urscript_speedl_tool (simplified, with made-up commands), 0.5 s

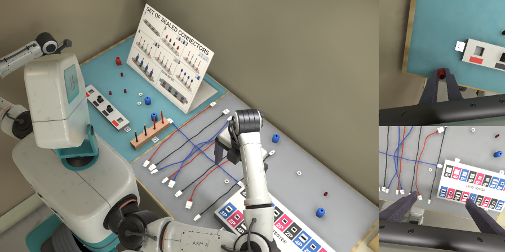R 140 1043 580, 0 100 0, 74 0 -67, 128. L -515 1252 1090, 0 100 1, 90 0 -43, 19. Base. Camera 1278, 0 81 59, 100 0 0

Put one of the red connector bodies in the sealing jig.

right: speedl(in_tool([0.000, 0.000, 0.000, 0.00, 0.00, 0.00]), a=5)
right: rq_move(0)
left: speedl(in_tool([0.039, 0.085, -0.058, -0.01, 0.00, 0.38]), a=5)
left: rq_move(228)
set_base([0.000, 0.000, 0.000])
